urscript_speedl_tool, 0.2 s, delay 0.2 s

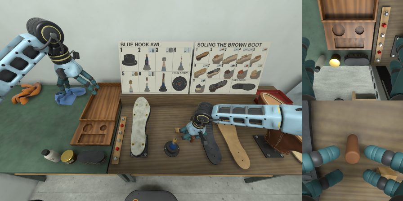R 218 604 277, 0 100 0, -99 0 -17, 26, tips 19 -22 109, 19 21 109, -19 21 109, -19 -21 109. L -304 339 370, 0 100 0, 100 0 -2, 112, tips 19 66 131, 19 -66 131, -19 -66 131, -19 66 131. Base. Camera 625, 0 74 67, 100 0 0

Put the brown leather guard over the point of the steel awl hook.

speedl(in_tool([0.000, 0.000, 0.000, 0.00, 0.00, 0.00]), a=5) # right
rq_move(223) # right
set_thumb([0.000, 0.050, 0.000]) # right
set_index([0.000, -0.027, 0.003]) # right
set_middle([0.000, -0.022, -0.001]) # right
set_ring([0.000, 0.026, -0.001]) # right
speedl(in_tool([0.000, 0.000, 0.000, 0.00, 0.00, 0.00]), a=5) # left
rq_move(0) # left
set_thumb([0.000, 0.000, 0.000]) # left
set_index([0.000, 0.000, 0.000]) # left
set_middle([0.000, 0.000, 0.000]) # left
set_ring([0.000, 0.000, 0.000]) # left
set_base([0.000, 0.000, 0.00])
